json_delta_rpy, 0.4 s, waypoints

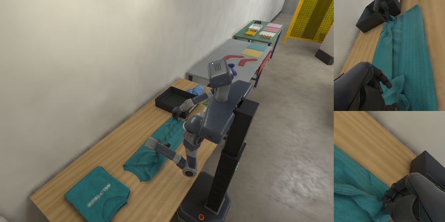R 455 -212 847, 1 0 -100, 100 0 1, 0, tips 20 50 121, 24 59 127, 5 40 118, -10 43 56, -22 41 51. L 352 203 886, 0 0 -100, -49 87 0, 19, tips 15 -23 125, 15 -71 125, 6 -44 74, -10 -40 66, -21 -39 59. Base. Camera -198 873 1987, 44 -63 -64, -82 -57 0

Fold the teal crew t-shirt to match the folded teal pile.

{"right": {"position": {"x": 5.9, "y": -1.0, "z": 6.4}, "rotation": {"roll": 0.0, "pitch": 0.3, "yaw": 0.0}, "grip": 0.01, "thumb": {"thumb_x": 0.8, "thumb_y": 28.6, "thumb_z": -17.8}, "index": {"index_x": -5.4, "index_y": -26.2, "index_z": -11.0}, "middle": {"middle_x": -0.5, "middle_y": -3.0, "middle_z": -1.6}, "ring": {"ring_x": -0.2, "ring_y": 0.2, "ring_z": -0.4}, "little": {"little_x": 0.4, "little_y": 0.0, "little_z": 0.0}}, "left": {"position": {"x": 0.0, "y": -0.2, "z": -0.6}, "rotation": {"roll": -0.1, "pitch": 0.0, "yaw": -0.3}, "thumb": {"thumb_x": 0.2, "thumb_y": -0.6, "thumb_z": 0.0}, "index": {"index_x": -0.5, "index_y": 0.5, "index_z": 0.0}, "middle": {"middle_x": 0.2, "middle_y": 0.1, "middle_z": 0.1}, "ring": {"ring_x": -0.1, "ring_y": -0.2, "ring_z": -0.2}, "little": {"little_x": 0.3, "little_y": 0.0, "little_z": 0.0}}, "base": {"forward": -0.2, "left": 0.0, "turn_left": 0.0}}
